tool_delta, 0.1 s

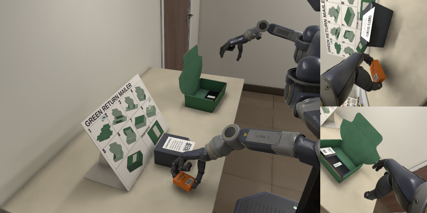R 396 541 1448, -21 98 3, -97 -21 13, 80, tips 15 -1 124, 24 94 125, 6 94 125, -10 40 66, -22 39 60. L 75 700 657, -37 81 -46, 78 0 -63, 63, tips 15 -8 125, 23 -87 125, 7 -86 125, -10 -40 60, -21 -39 54. Base. Camera 742, -1 51 86, 100 2 0

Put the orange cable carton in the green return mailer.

R500499500500500500501t500500500i500500500m500500499r500500500l500500500 L487492454502500503486t501471495i499514499m499517497r500499497l500500499 B500500500
